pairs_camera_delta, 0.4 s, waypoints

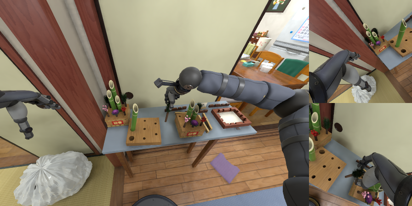R 77 7 540, -6 78 62, -13 -62 77, 37, tips 15 19 124, 24 70 125, 7 72 125, -10 41 58, -22 41 53. L -363 52 338, -1 74 67, 5 67 -74, 96, tips 15 12 123, 21 -106 124, 4 -106 125, -13 -107 122, -28 -104 102. Camera 600, 1 -74 -67

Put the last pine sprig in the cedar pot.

R: position x=+90 y=-32 z=+38 rotation rx=+3.6 ry=-0.2 rz=-3.9 grip=-15 thumb thumb_x=+0 thumb_y=+6 thumb_z=-1 index index_x=+0 index_y=-3 index_z=-1 middle middle_x=+0 middle_y=-3 middle_z=-1 ring ring_x=+0 ring_y=+0 ring_z=+0 little little_x=+1 little_y=-1 little_z=+0 | L: position x=-1 y=-1 z=+0
